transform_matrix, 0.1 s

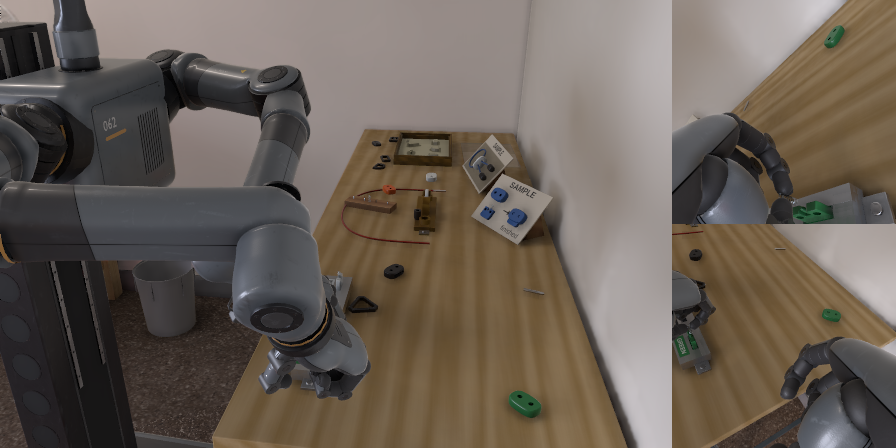R 520 -361 152, -42 15 -90, 73 63 -24, 24, tips 17 19 107, 26 74 109, 6 44 75, -13 40 66. L 473 -131 56, 3 25 -97, -89 -44 -14, 0, tips 17 -36 108, 25 -54 109, 6 -44 69, -13 -41 62. Base. Camera 682 -889 592, -21 89 -40, 98 22 -2
right matrix: -0.532 0.735 -0.421 0.520 0.759 0.634 0.148 -0.361 0.376 -0.240 -0.895 0.152; gripper: 0.024; thumb: 0.017 0.019 0.107; index: 0.026 0.074 0.109; middle: 0.006 0.044 0.075; ring: -0.013 0.040 0.066
left matrix: 0.459 -0.888 0.034 0.473 -0.865 -0.438 0.246 -0.131 -0.203 -0.142 -0.969 0.056; gripper: 0.000; thumb: 0.017 -0.036 0.108; index: 0.025 -0.054 0.109; middle: 0.006 -0.044 0.069; ring: -0.013 -0.041 0.062
base: 0.000 0.000 0.000

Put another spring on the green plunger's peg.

right matrix: -0.532 0.735 -0.421 0.520 0.759 0.634 0.148 -0.361 0.376 -0.241 -0.895 0.152; gripper: 0.023; middle: 0.006 0.044 0.074
left matrix: 0.459 -0.888 0.034 0.472 -0.865 -0.438 0.245 -0.130 -0.203 -0.142 -0.969 0.055; thumb: 0.017 -0.039 0.107; index: 0.025 -0.051 0.107; ring: -0.013 -0.041 0.061
